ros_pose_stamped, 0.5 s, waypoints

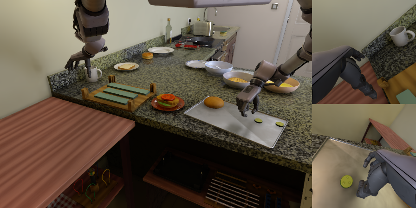R 87 -422 27, -17 1 -99, 10 100 -1, 25, tips 16 19 108, 23 74 109, 5 44 75, -11 40 66, -27 38 59. L 734 152 163, 18 14 -97, -87 -45 -22, 96, tips 15 12 123, 26 -105 124, 5 -106 125, -16 -106 122, -40 -102 103. Base. Camera -383 378 530, 75 -47 -47, -53 -85 -1
right_pose: {position: {x: 0.0870, y: -0.4222, z: 0.0269}, orientation: {x: -0.049, y: -0.995, z: -0.001, w: 0.086}}
right_gripper: {position: 0.0249}
right_thumb: {thumb_x: 0.0156, thumb_y: 0.0191, thumb_z: 0.1081}
right_index: {index_x: 0.0234, index_y: 0.0740, index_z: 0.1091}
right_middle: {middle_x: 0.0050, middle_y: 0.0440, middle_z: 0.0748}
right_ring: {ring_x: -0.0113, ring_y: 0.0404, ring_z: 0.0657}
right_little: {little_x: -0.0271, little_y: 0.0378, little_z: 0.0595}
left_pose: {position: {x: 0.7343, y: 0.1517, z: 0.1634}, orientation: {x: -0.850, y: 0.515, z: -0.040, w: 0.106}}
left_gripper: {position: 0.0960}
left_thumb: {thumb_x: 0.0150, thumb_y: 0.0120, thumb_z: 0.1231}
left_index: {index_x: 0.0259, index_y: -0.1054, index_z: 0.1244}
left_middle: {middle_x: 0.0050, middle_y: -0.1062, middle_z: 0.1253}
left_ring: {ring_x: -0.0161, ring_y: -0.1064, ring_z: 0.1217}
left_little: {little_x: -0.0397, little_y: -0.1020, little_z: 0.1032}
base: {forward: 0.0000, left: 0.0000, turn_left: 0.000}

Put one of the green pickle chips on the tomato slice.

right_pose: {position: {x: 0.0526, y: -0.4473, z: 0.0212}, orientation: {x: -0.050, y: -0.994, z: -0.002, w: 0.097}}
right_gripper: {position: 0.0257}
right_thumb: {thumb_x: 0.0156, thumb_y: 0.0186, thumb_z: 0.1080}
right_index: {index_x: 0.0235, index_y: 0.0735, index_z: 0.1091}
right_middle: {middle_x: 0.0050, middle_y: 0.0438, middle_z: 0.0757}
right_ring: {ring_x: -0.0116, ring_y: 0.0400, ring_z: 0.0656}
right_little: {little_x: -0.0274, little_y: 0.0380, little_z: 0.0589}
left_pose: {position: {x: 0.7337, y: 0.1512, z: 0.1631}, orientation: {x: -0.850, y: 0.515, z: -0.040, w: 0.107}}
base: {forward: -0.0003, left: -0.0002, turn_left: 0.000}
